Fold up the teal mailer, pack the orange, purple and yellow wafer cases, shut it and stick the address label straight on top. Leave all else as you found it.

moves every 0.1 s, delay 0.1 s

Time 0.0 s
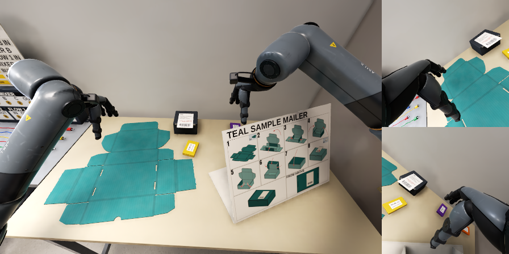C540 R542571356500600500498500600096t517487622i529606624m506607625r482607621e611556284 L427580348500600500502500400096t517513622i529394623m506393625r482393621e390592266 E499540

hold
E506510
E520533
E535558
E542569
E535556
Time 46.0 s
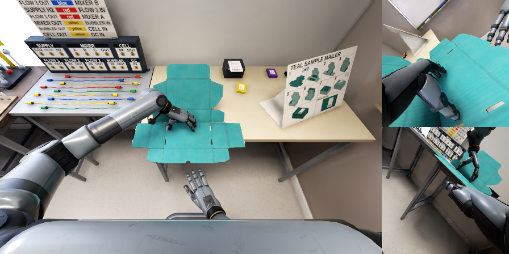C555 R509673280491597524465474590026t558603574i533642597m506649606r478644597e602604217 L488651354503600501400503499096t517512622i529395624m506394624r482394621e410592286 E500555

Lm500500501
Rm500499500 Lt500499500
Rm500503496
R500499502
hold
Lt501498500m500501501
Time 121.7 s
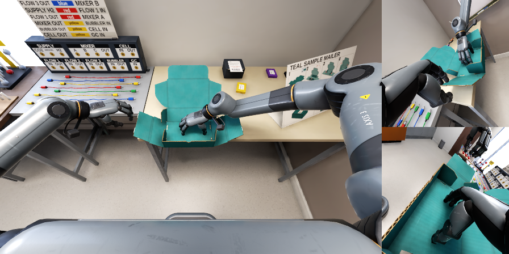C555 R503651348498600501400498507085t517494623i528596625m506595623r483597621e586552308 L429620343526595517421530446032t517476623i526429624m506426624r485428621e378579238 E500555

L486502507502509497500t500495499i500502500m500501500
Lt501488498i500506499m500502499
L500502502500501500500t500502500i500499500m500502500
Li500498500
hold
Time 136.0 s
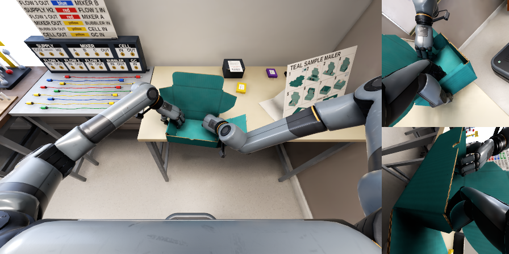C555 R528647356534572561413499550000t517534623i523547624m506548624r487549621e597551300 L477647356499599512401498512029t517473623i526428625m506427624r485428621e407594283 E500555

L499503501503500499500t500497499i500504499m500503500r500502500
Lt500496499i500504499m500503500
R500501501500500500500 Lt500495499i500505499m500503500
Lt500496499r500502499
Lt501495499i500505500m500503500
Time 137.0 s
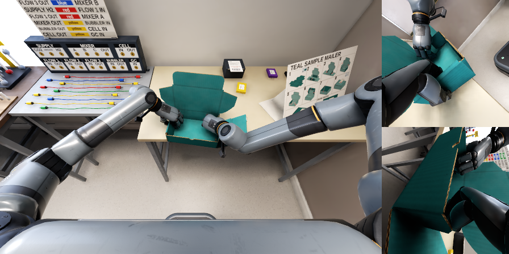C555 R528646356534572561413499550000t517534623i523547624m506548624r487548621e598551300 L477648356500599514401498512017t517467622i525434624m506434624r485431620e407594281 E500555

L500500499t501488497i499508498m500504499
L500500499502500499500t502488497m500504499
L500501499504500499500t502487496i499508498m500505499r500501500
L499501500505500499500t502486496i499509498m500505499
L498501500505500499500t502485495i499510497m500506498r500501500
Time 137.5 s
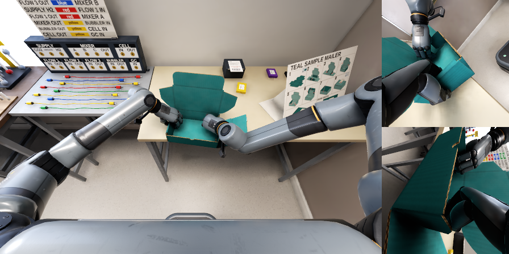C555 R528646356534572561413499550000t517534623i524547624m506548624r487548621e598551300 L476648356501598520401498512012t517464622i525436624m506435624r486433620e405595279 E500555

L498501500504500498500t502485495i499511497m500506498r500501500
L498501499504500498500t503484494i499512496m500507497r500501500
L499501500503500499500i499512496m500508497r500502500
Lt503483494i499513496
Lt503483493m500508497r500502500
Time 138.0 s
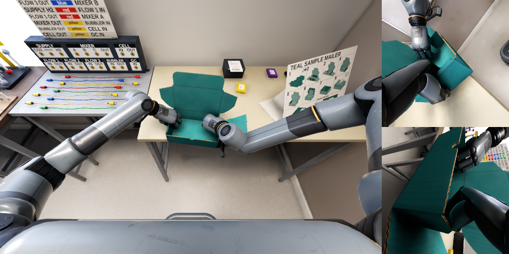C555 R528646356534572561413499550000t517534623i524547624m506548624r487548621e598551300 L476648356503597525401500512008t517461621i525437624m506437624r486435620e403596276 E500555

Lt503482492i499514495m500508497r500502500
L500501500t504481492i499514495m500509497r500502500
L500501500501500500500
Lt504479491i499515494m500509496r500503499
Lt504478490i499516494m500510496
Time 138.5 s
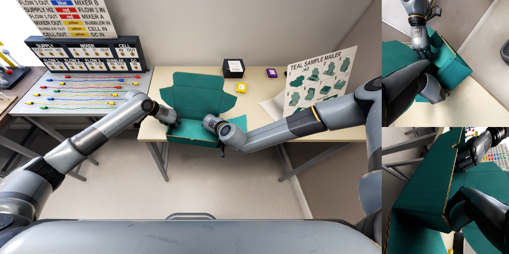C555 R528646356534572561413499550000t517534623i524547624m506548624r487548621e597551300 L475648356503596526401500512006t516461621i525438624m506438624r486436620e403596276 E500555

hold
Lt505476489i499517494m500510496
hold
Lt505475488i499518493m500511495
hold
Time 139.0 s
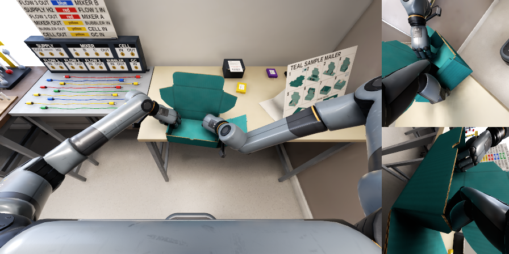C555 R528646356534572561413499550000t517534623i524547624m506548624r487548621e597551300 L475648356503597526401500512005t516460621i525439624m506438624r486437620e403596276 E500555

hold
hold
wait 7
L501501501508500499500t506478490i499516494m500510496
L501502502515500498500t505482493i499513495m500508497
Rt508532485i498479488m500492495r500497499 L500503502518500497500t505485495i499511496r500501500
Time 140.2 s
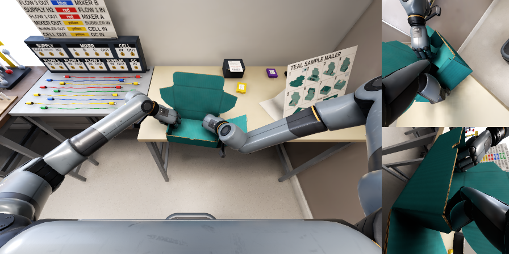C555 R528646356534572561413499550000t517534623i524548624m506548624r487548621e597551300 L475648357504594533401500512005t517460621i525440624m506439624r486437620e401597272 E500555

L500504502519500497500t504487495i499510496m500507496
L500505502520500498500t504488496i499508497m500506497
L499506502520500498500t504488496i500507498
L499506501519500498500t503489496i500506498m500505498
L499506500517499498500i500505498m500504498
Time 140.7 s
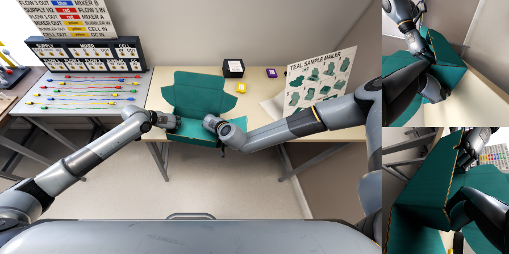C555 R528646356534572561413499550000t518534623i524548624m506548624r487547621e597551300 L476649359508577563401500513006t517462622i525441623m506439624r486438620e399602260 E500555

L499505500511499499500
L498506500505500500500t502489496
Li500505499
hold
hold
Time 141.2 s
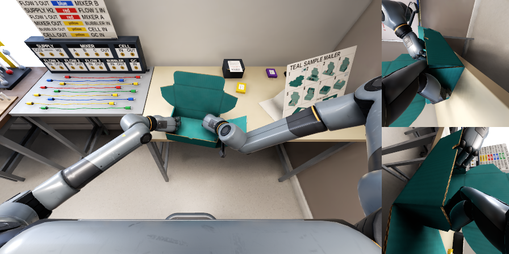C555 R528646356534571561413499550000t518534623i524548624m506548624r487547621e597551300 L476648359508570571401499512007t518463622i525440624m506439624r486438620e399603257 E500555

R500502501 Lt501489497
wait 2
Rt506532485i498478488m500493496
L499508501
L499511501
L498514501
L498516501t500488496i499506498m500504499
L498517501
